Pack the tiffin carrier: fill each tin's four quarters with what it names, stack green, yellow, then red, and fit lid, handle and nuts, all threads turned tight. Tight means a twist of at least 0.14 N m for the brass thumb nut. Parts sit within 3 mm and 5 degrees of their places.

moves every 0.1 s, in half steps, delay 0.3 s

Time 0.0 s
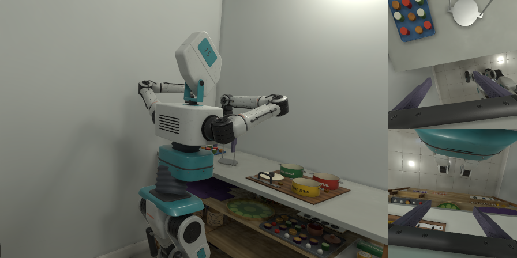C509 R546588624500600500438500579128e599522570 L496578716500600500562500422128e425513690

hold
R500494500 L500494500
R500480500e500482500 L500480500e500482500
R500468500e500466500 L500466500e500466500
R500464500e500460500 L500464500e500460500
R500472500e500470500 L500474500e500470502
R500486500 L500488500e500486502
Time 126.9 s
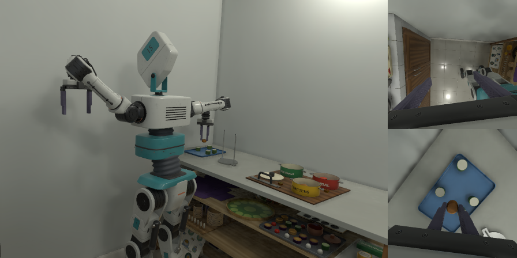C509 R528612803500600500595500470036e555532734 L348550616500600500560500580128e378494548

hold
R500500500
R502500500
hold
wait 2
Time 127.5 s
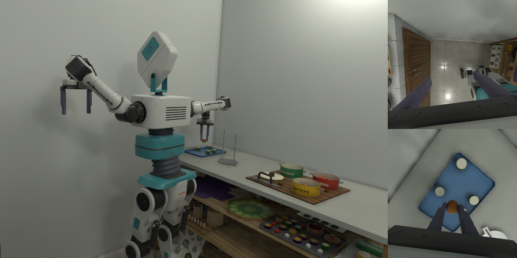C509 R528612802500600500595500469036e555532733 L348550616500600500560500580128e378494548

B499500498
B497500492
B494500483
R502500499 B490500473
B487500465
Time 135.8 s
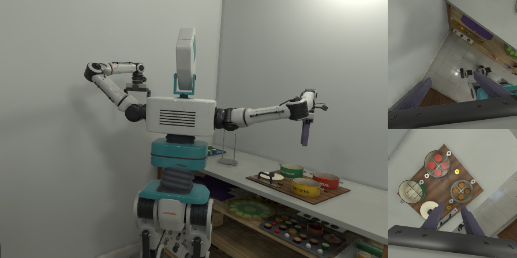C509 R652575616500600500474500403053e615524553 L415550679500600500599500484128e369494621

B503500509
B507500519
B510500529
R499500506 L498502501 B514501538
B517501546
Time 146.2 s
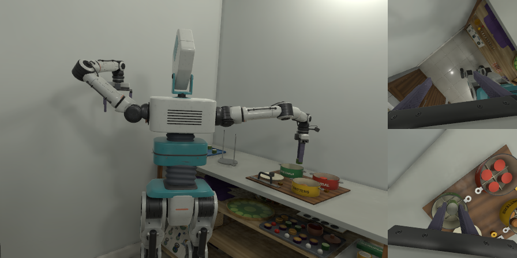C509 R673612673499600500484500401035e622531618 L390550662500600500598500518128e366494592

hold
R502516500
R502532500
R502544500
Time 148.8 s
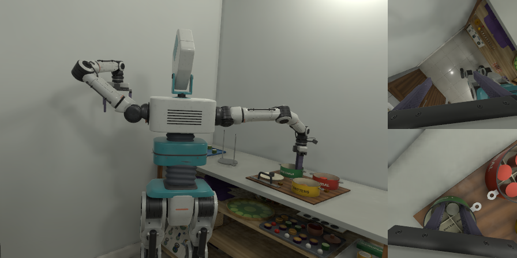C509 R672631674499600500485500401044e623536625 L389550662500600500598500519128e366494591

R486440515500486500500
R472456530500472500500
R466478539500466500500e501506502
R465492541500464500505
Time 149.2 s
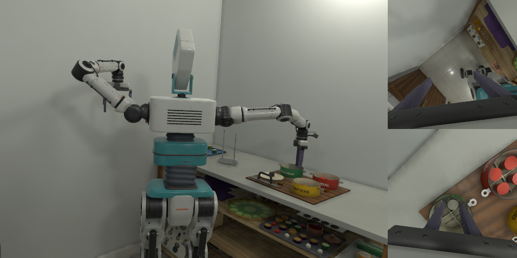C509 R672620674500600500486500401044e622532621 L389550662500600500598500519128e366494591

R463502540500464500500
R464504538500464500500
R464504538500464502500
R466506539500464500503
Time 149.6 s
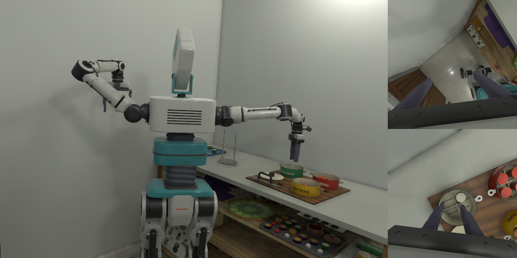C509 R665613682500600500510500401049e622532621 L389550662500600500598500519128e366494591

R468506537502466500500
R469504536502470500500
R475504525500478500500
R484502517500484500500
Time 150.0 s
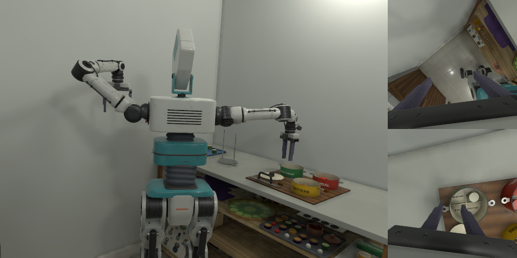C509 R657614691500600500537500407052e622534625 L389550662500600500598500519128e366494591

R494502509
hold
R500500500
hold
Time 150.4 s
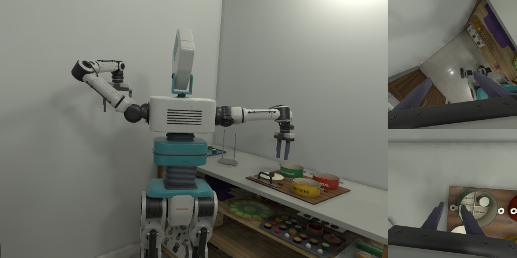C509 R652615697500600500554500416052e622536628 L389550662500600500598500519128e366494591

B501500501
B503500507
B506500519
B511500532
R497500503 L498502500 B515501544
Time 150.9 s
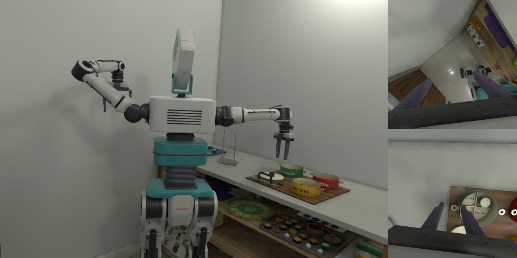C509 R652615697500600501554501416052e622536629 L389550662500600500598500519128e366494591

B519501554
L498500500 B522501562
R500500502 L498500500 B524501568
R498500501500498500500 B525502572
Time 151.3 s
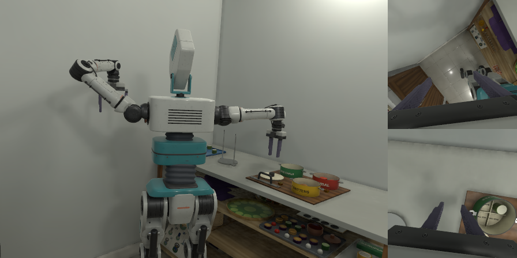C509 R641615716499600501562501421052e618536645 L383550657500600500596500528128e366494584

B525502573
B524502572
B523502568
B521501562
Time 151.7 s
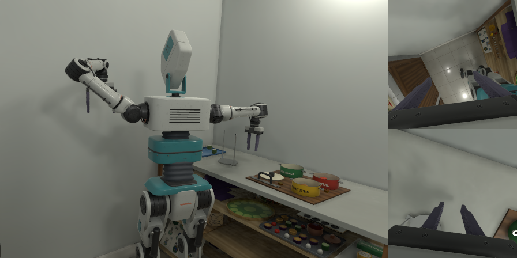C509 R609615755499600500577501436052e602536681 L370550643500600500588500547128e368495569

B519501553
R502500500 B515501543
B510500531
R502500499 B506500518
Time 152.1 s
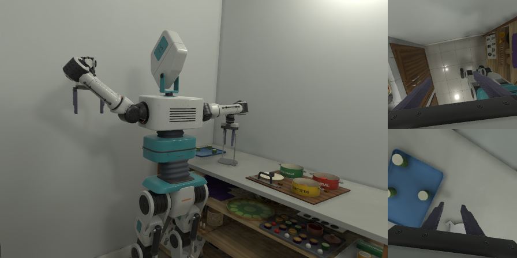C509 R570615787499600500589500454052e578536713 L359550627500600500577500564128e373495554

R505500497 L504498501
R504500499500502500500
hold
hold
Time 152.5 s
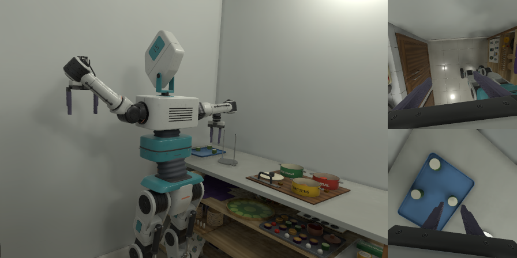C509 R549615799500600500593500464052e565536727 L355550619500600500570500572128e377495548

hold
R500520500
R500542500
R500558500
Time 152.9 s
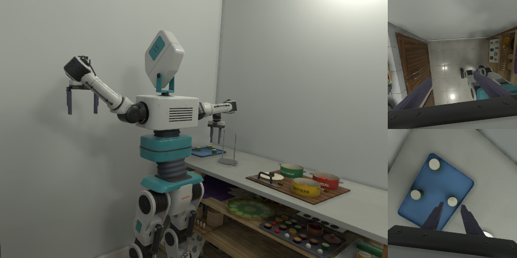C509 R550615799500600500593500463052e565536726 L356550619500600500570500572128e377494548

R500566500
R502556500
R500540500
R500520500
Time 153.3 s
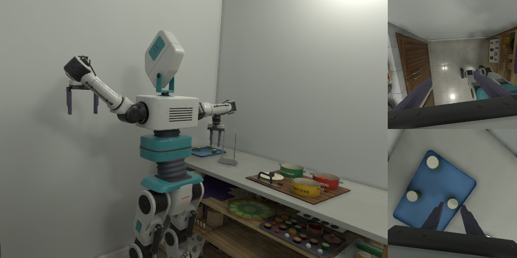C509 R549623799500600500593500463052e564537728 L356550619500600500570500572128e377494548

hold
hold
R500500500500500500483
hold
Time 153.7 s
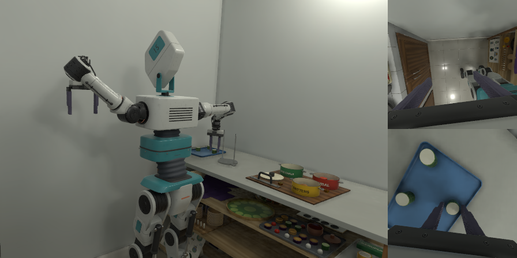C509 R549633799500600500593500463052e562539729 L356550619500600500570500572128e377494548

hold
hold
hold
hold
R500498500
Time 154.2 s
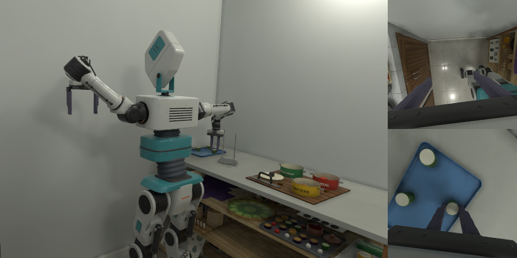C509 R549633799500600500593500463038e562539729 L356550619500600500570500572128e377494548

R500488500
R500476500
R500462498
R504452499500496500500
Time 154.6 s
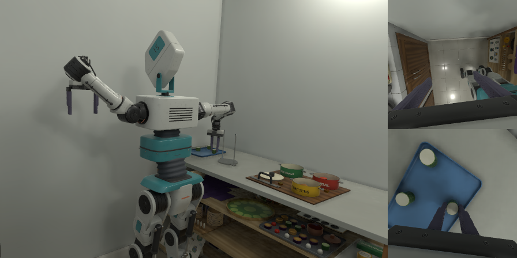C509 R549632799500600500593500463036e562539729 L356550619500600500570500572128e377494548

R518448492498484500500
R534450486498474500500
R544462482500466500500
R546474480500464500500
